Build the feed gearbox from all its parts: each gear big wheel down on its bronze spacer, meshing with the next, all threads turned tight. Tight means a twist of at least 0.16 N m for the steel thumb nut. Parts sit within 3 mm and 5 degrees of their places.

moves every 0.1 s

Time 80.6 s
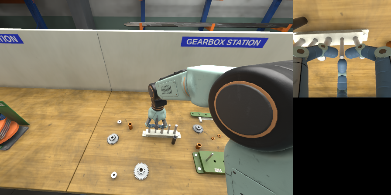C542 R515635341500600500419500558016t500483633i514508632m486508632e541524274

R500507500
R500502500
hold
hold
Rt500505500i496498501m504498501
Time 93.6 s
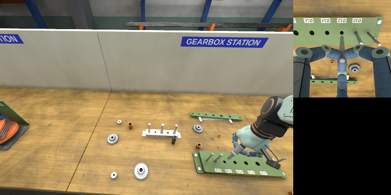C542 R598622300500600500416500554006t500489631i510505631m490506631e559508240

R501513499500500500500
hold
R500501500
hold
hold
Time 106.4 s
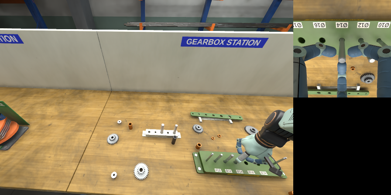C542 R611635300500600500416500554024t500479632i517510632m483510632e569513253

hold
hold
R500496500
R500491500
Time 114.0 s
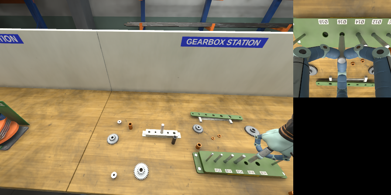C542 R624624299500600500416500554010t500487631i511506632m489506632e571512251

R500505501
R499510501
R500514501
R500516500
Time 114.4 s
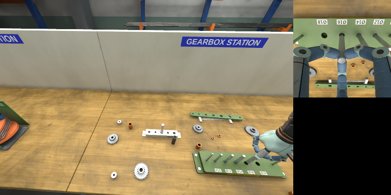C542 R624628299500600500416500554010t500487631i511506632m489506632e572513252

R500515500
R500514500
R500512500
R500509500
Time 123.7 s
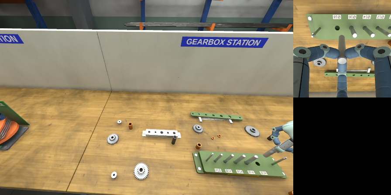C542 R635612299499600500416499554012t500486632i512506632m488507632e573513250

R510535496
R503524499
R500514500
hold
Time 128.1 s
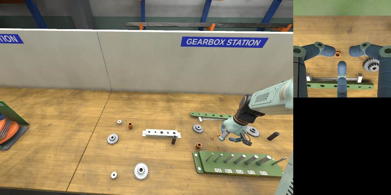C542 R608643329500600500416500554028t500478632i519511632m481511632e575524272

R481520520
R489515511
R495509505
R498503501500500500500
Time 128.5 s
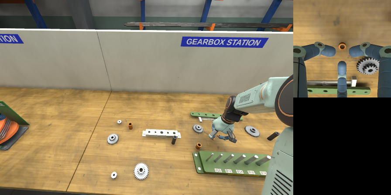C542 R602649335500600500416500554028t500478632i519511632m481511632e574528277

R500500500
hold
hold
hold
R500505500
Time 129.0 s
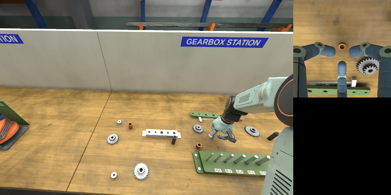C542 R602650335500600500416500554028t500478632i519511632m481511632e574528278

R500510500
R500515500
R500517500
R500515500
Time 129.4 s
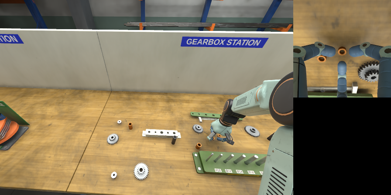C542 R602655335500600500416500554028t500478632i519511632m481511632e576530281

R500512500
hold
R500502500
Ri500500501
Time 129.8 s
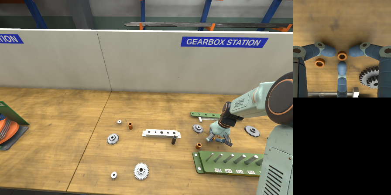C542 R602658335500600500416500554028t500478632i519511632m481511632e576532282

Rm500500501
Rt500505501i496498501m504498501
hold
Ri496497500m504498500
Rt500504500i496497500m504498500
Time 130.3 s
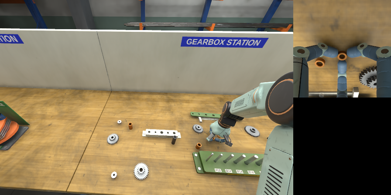C542 R602658335500600500416500554019t500483633i515509633m485509632e576532282

Ri496497500m504497500
Rt500503500
Rt500500499i498499499m502499499
Rt500502497i495498496m504498496
R500501500t500503497i494497496m505497496
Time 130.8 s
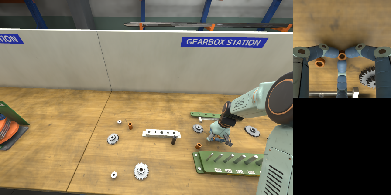C542 R602658335500600500416500554014t500484632i513507632m487508632e576532282

R500495500
R499488499i496498497
R497478493
R494470486
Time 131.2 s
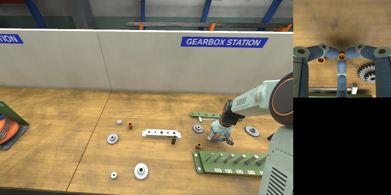C542 R601654334500600500416500554014t500485632i513507631m487507631e575529279

R490464477
R487464470
R485466466
R483468464
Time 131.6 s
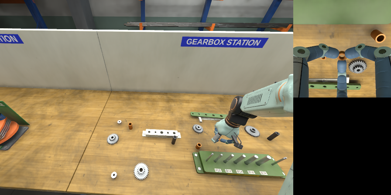C542 R596638322500600501416500554014t500485632i513507631m487507631e568517263

R483470463
R484471463
R485475466
R488481472
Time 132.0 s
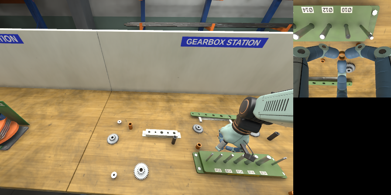C542 R589626306500600501416500554014t500485632i513507631m487507631e560509245

R492492481
R495500490
R498502496
hold
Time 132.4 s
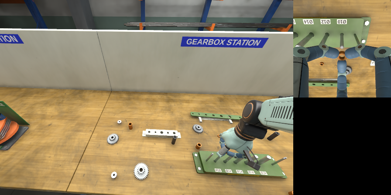C542 R587624300500600500416500554014t500485632i513507631m487507631e557508239

hold
hold
R500506501
R500513501
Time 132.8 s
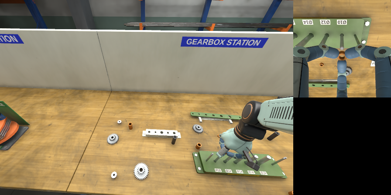C542 R587626301500600500416500554014t500485632i513507631m487507631e557508240

R500516500
R500516500
R500516500i497497498
R500518500
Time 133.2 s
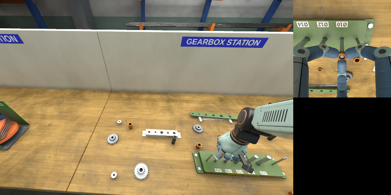C542 R587633301500600500416500554014t500485632i513507631m487507631e560509245

R500524500
R500530500
R500530500
R500528500
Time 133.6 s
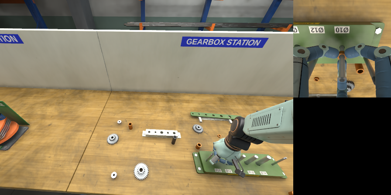C542 R587644301500600500416500554014t500485632i513506631m487507631e563512254

R500521500
R500513500
hold
hold
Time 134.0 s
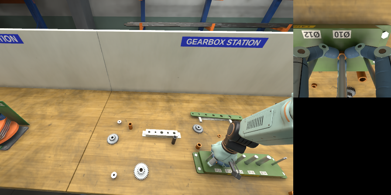C542 R587650301500600500416500554014t500485632i513506631m487507631e566515259

R500500500
hold
Rt500502499i497499499m503498498
Rt500501499i499499499m501499499
Rt500499500i501500500m499501500
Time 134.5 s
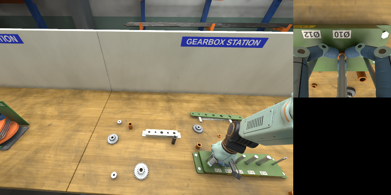C542 R587651301500600500416500554014t500485632i513507632m487507631e566515259

Rt500497500i503501500m497502500
Rt500496500i503502500m497502500
hold
Rt500498500i502502500m498501500
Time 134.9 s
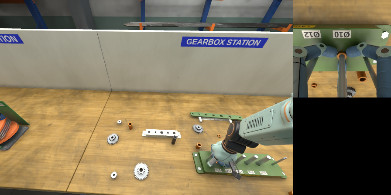C542 R587651301500600500416500554022t500480632i517508632m484509632e566515259

Rm498501501
Rt500499501i501502501
R500499500
R500498500
R500494500
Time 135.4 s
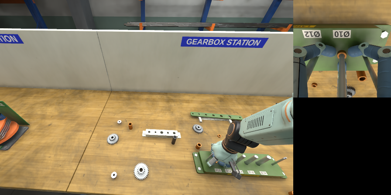C542 R587650301500600500416500554025t500479633i518510633m483510632e565515258

R500488500
R500477500
R500468500
R500464500
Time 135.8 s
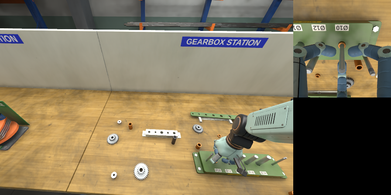C542 R587639301500600500416500554025t500479633i518510633m482510632e562511251

R500464500
R500465500
R502468502
R508482511
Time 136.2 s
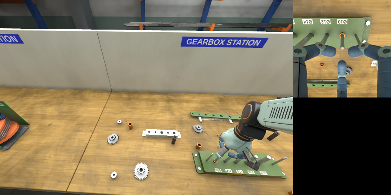C542 R587624302500600500416500554025t500479633i518510633m482510632e558508240

R515496522
R522510532
R525520537
R527525539
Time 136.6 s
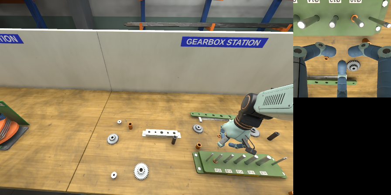C542 R597630315500600499416500554025t500479633i518510633m482510632e564512253

R527527538
R526528537
R526529538
R524528535
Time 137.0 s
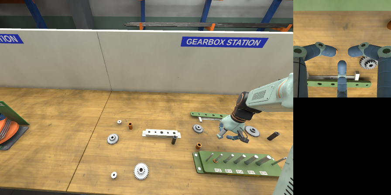C542 R608642332499600499416500554025t500479633i518510633m482510632e574523271

R520526529
R513521519
R507514510
R503507504
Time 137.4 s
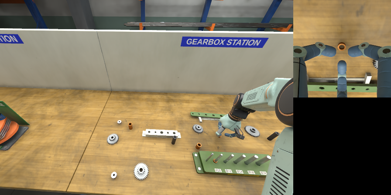C542 R613649339500600499416500554025t500479633i518510633m482510632e580532280

hold
hold
R499500500
R499501500t500498500i502501500m498502500
R500505500
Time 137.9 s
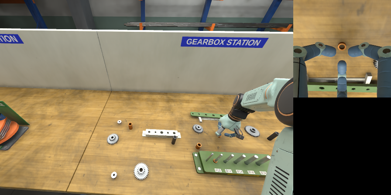C542 R613650339500600500416500554026t500479633i518511633m482510632e580532281

R500510500m498501500
R500515501
R500517501
R500515500
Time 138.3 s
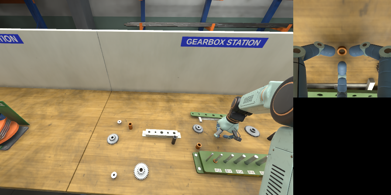C542 R613655339500600500416500554029t500477633i519511633m480511632e581535283

R500512499
R500506500
hold
R500501500
Ri501500500
Rt500505500i496498500m504498500
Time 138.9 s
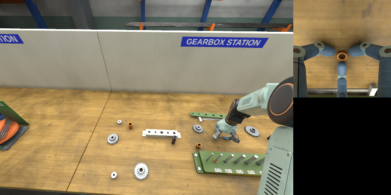C542 R613658339500600500416500554029t500477632i519511632m480511632e582536284

hold
Ri496498500
Rt500503500i496498500m504498500
Rt500503500i496498500
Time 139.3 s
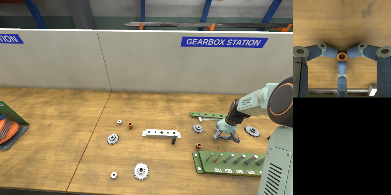C542 R613658339500600500416500554020t500482632i516509632m484509632e582536284

Rt500503500i497498500m504498500
Rt500500499i499499499m501499499
Rt500501498i496498497m504498497
R500500500t500503497i494497496m505497496
R500495500t500503498i495497497
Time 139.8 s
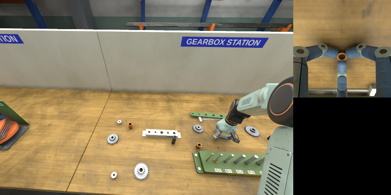C542 R613659339500600500416500554016t500483632i514508632m486508632e582536284

R499488498t500504498i495497497m505497497
R497477492
R494469484
R490465475t500503499
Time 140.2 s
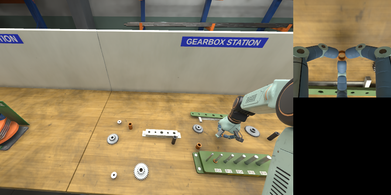C542 R612650336500600500416500554015t500484631i513508632m486508631e579530279

R487465467
R486467463
R486470461
R486471460
